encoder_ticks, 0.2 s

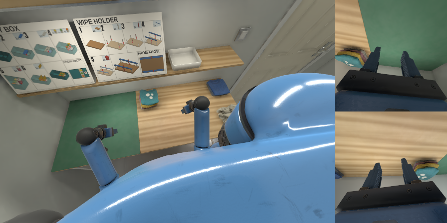R joints 23 -13 135 10 -100 -21, 395 -307 185, 40 1 -91, -3 100 0, 50. L joints 2 -7 131 7 -101 -14, 446 201 191, 40 -11 -91, 26 96 0, 52. Torso joints 767. Base. Camera 90 -26 856, 45 -20 -87, -41 -91 0
2306,1904,3588,2157,905,1813,50,2066,1971,3539,2125,900,1886,52,767,0,0,2048

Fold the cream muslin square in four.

2307,1903,3589,2158,905,1812,50,2066,1970,3540,2125,900,1887,52,767,-8,-42,2036
